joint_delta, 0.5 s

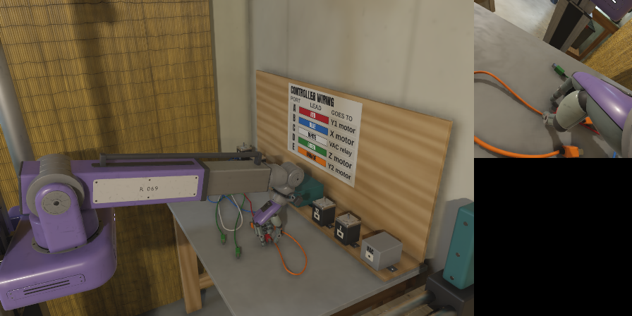R joints -7 79 180 1 -108 -164, 605 53 16, 12 -13 -98, -99 11 -13, 10, tips 15 27 122, 15 68 123, 6 36 87, -8 31 78, -18 32 70. Torso joints 709. Base. Camera 228 -819 716, 28 88 -39, 95 -32 -4

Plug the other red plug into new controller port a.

R476502506514499530499t500500500i500500500m500500499r500500499l501500500 B500500500
